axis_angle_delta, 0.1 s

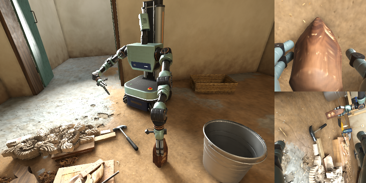R 390 -236 258, 19 90 -39, 43 29 86, 126, tips 0 -75 146, 12 74 147, -12 74 147. L 619 478 137, -3 7 -100, -89 -46 0, 94, tips 0 56 145, 12 -55 147, -12 -55 147. Camera 1156 739 805, -71 -55 -44, -59 80 -5

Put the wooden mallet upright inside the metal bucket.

right position: 0.0 0.0 0.0
left position: 0.0 0.1 0.0; rotation: -0.53 -0.28 0.80 9.0; gripper: 9.5; thumb: 0.0 0.1 0.0; index: 0.0 -0.1 0.0; middle: 0.0 -0.1 0.0
